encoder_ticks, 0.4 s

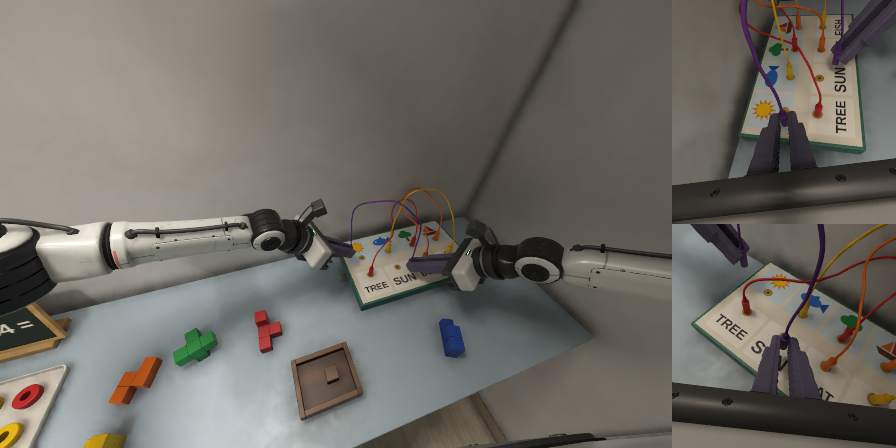R joints 79 79 -110 116 72 -19 3, 479 -263 81, 54 46 -70, 64 -77 -1, 12. L joints 81 22 -103 90 73 -27 11, 533 -93 101, 30 -66 -69, -91 -42 0, 12. Torso joints 356. Base. Camera 152 -10 570, 72 -10 -69, -13 -99 0
2948,2948,801,3367,2867,1836,2077,12,2967,2300,872,3075,2875,1737,2169,12,356,0,0,2048

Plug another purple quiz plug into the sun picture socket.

2932,2884,822,3331,2806,1827,2159,0,2932,2196,881,2938,2911,1747,2117,0,356,0,0,2048
